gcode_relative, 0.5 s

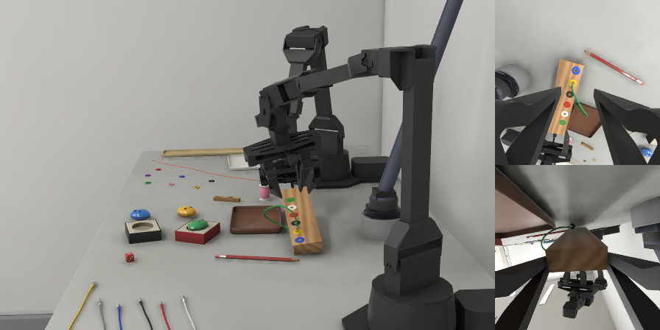R 189 -104 74, -3 97 -23, -99 0 13, 60. L 221 129 148, -14 -23 -96, 96 19 -19, 40. Camera 333 1450 527, -2 -97 -24, -100 3 -2

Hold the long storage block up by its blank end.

T1 G91 G1 X0.3 Y5.8 Z-1.6 A2.4 B0.4 C-0.8 S55.3
T2 G91 G1 X-27.8 Y-29.7 Z-21.2 A-0.2 B0.2 C-0.6 S40.0
